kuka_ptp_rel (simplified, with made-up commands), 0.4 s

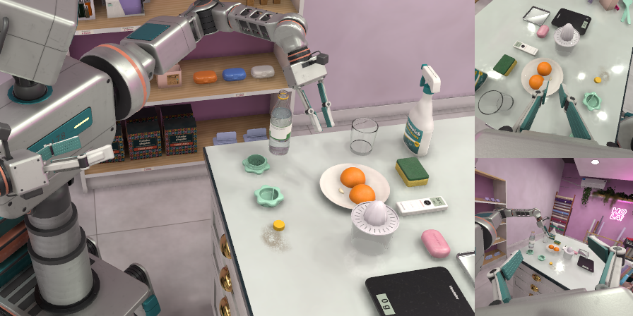R joints 63 33 1 139 -112 91 -30, 375 -118 447, 33 94 -7, 87 -28 42, 144. L joints -16 98 33 103 -99 76 -36, 578 523 202, 57 -21 -79, -48 -87 -11, 27. Torso joints 265. Camera 1121 -798 1216, -41 66 -63, 84 54 2

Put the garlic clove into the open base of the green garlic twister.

R: PTP_REL {A1 -0.06, A2 0.01, A3 0.02, A4 0.18, A5 -0.03, A6 -0.01, A7 0.13}
L: PTP_REL {A1 -23.47, A2 14.91, A3 5.43, A4 -19.98, A5 18.43, A6 -1.15, A7 -22.34}
